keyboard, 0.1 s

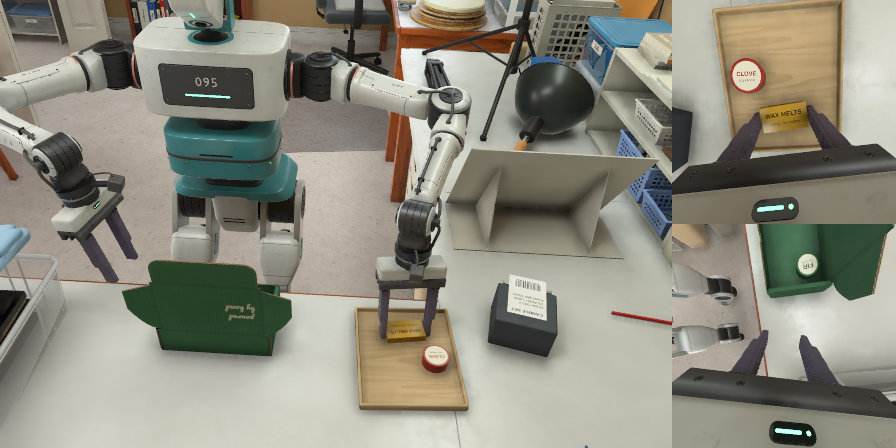R -403 750 791, 21 98 -1, -30 6 -95, 56. L 173 851 728, 2 98 -17, -100 0 -9, 79. Base. Camera 871, 2 62 78, 100 -4 0

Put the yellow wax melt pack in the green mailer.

L> d1 r21 x6
